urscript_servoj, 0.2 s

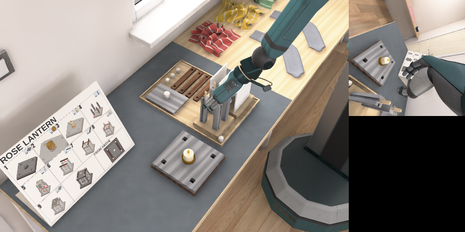R joints 28 46 107 -22 -39, 596 -294 223, 7 -46 -88, 100 4 6, 32, tips 15 23 124, 24 70 125, 7 71 125. Torso joints 780. Base. Camera 1267 254 1197, -42 -47 -77, -74 67 -1
servoj([0.4866, 0.8091, 1.8743, -0.3807, -0.6761])
rq_move(170)
set_thumb([0.015, 0.023, 0.124])
set_index([0.024, 0.070, 0.125])
set_middle([0.007, 0.071, 0.125])
set_torso([0.780])
set_base([0.000, 0.000, 0.0000])

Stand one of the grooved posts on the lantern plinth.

servoj([0.5112, 0.7902, 1.9829, -0.5081, -0.8366])
rq_move(169)
set_middle([0.006, 0.071, 0.126])
set_base([0.000, 0.000, 0.0005])
